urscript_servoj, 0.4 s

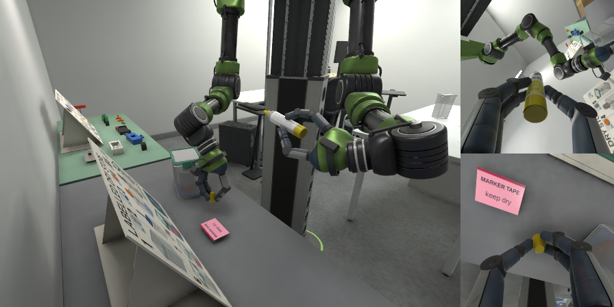R joints -15 6 82 39 -78 99, 488 -48 55, 1 -1 -100, 0 -100 1, 9, tips 0 -13 144, 12 13 146, -12 14 145. L joints 21 15 75 -109 106 43, 484 162 305, -37 -90 22, 53 -40 -75, 15, tips 0 16 144, 12 -17 146, -12 -15 146. Torso joints 759. Base. Camera 989 316 457, -79 -48 -39, -51 86 -1
servoj([-0.2538, 0.1010, 1.4309, 0.6730, -1.3698, 1.7306]) # right
rq_move(236) # right
set_thumb([0.000, -0.013, 0.144]) # right
set_index([0.012, 0.013, 0.146]) # right
set_middle([-0.012, 0.014, 0.145]) # right
servoj([0.3660, 0.2660, 1.3045, -1.9065, 1.8561, 0.7492]) # left
rq_move(224) # left
set_thumb([0.000, 0.016, 0.144]) # left
set_index([0.012, -0.017, 0.146]) # left
set_middle([-0.012, -0.015, 0.146]) # left
set_torso([0.759])
set_base([0.000, 0.000, 0.0000])

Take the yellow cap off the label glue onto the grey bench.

servoj([-0.2620, 0.1135, 1.3192, 0.6714, -1.2776, 1.6672]) # right
rq_move(255) # right
set_thumb([0.000, 0.004, 0.136]) # right
set_index([0.012, -0.001, 0.140]) # right
set_middle([-0.012, -0.003, 0.138]) # right
rq_move(253) # left
set_thumb([0.000, -0.001, 0.137]) # left
set_index([0.012, 0.002, 0.137]) # left
set_middle([-0.012, -0.001, 0.140]) # left
set_base([0.000, 0.000, 0.0002])
